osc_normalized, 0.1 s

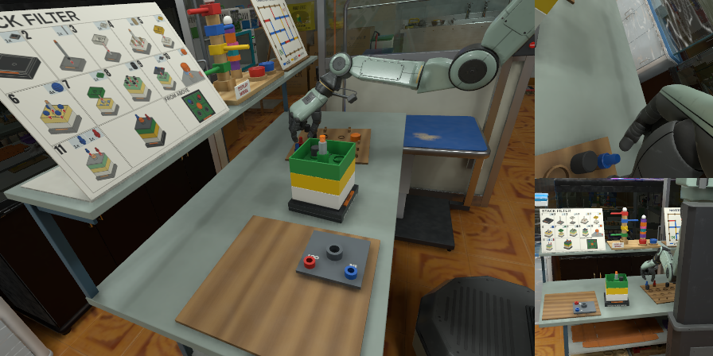R 752 48 84, 25 -19 -95, 62 78 1, 20, tips 20 29 149, 20 84 150, 8 52 89, -13 48 79. Base. Camera 316 914 494, 50 -70 -50, -85 -52 -12

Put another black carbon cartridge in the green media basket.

[-0.024, 0.012, -0.044, 0.000, 0.000, 0.000, 0.68, 0.000, 0.000, 0.000, 0.000, 0.000, 0.000, 0.000, 0.000, 0.000, 0.000, 0.000, 0.000, 0.000, 0.000, 0.000]
